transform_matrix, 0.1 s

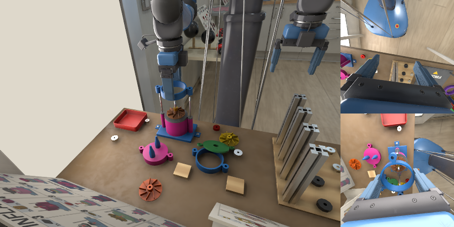R 373 -166 190, 0 0 -100, -100 -9 0, 84. L 213 171 213, 0 0 -100, 0 100 0, 94. Base. Camera 830 22 462, -73 -33 -60, -36 93 -8
right matrix: 0.093 -0.996 0.004 0.373 -0.996 -0.093 0.000 -0.166 0.000 -0.004 -1.000 0.190; gripper: 0.084
left matrix: -1.000 0.000 0.000 0.213 0.000 1.000 0.000 0.171 0.000 0.000 -1.000 0.213; gripper: 0.094
base: 0.000 0.000 0.000

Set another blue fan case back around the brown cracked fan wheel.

right matrix: 0.015 -1.000 0.004 0.368 -1.000 -0.015 0.000 -0.167 0.000 -0.004 -1.000 0.187; gripper: 0.079
left matrix: -1.000 0.000 0.000 0.212 0.000 1.000 0.000 0.171 0.000 0.000 -1.000 0.213
